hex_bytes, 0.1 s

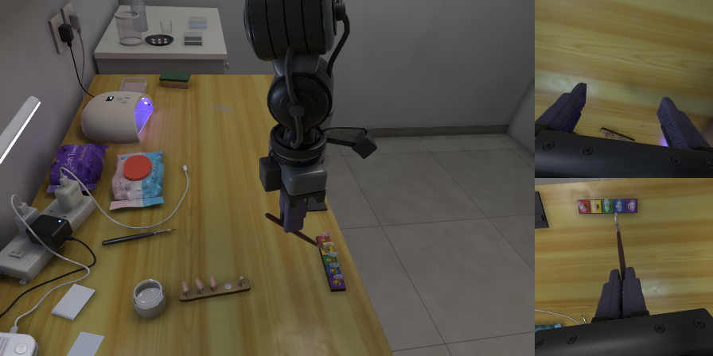R 63 386 381, 6 100 1, 28 0 -96, 7. L 71 425 52, -12 99 -2, 16 0 -99, 94. Base. Camera 540, 4 63 78, 100 -7 0

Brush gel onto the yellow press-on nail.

8397AB89C7E78FE8ACEEE800800800800800800000800800800
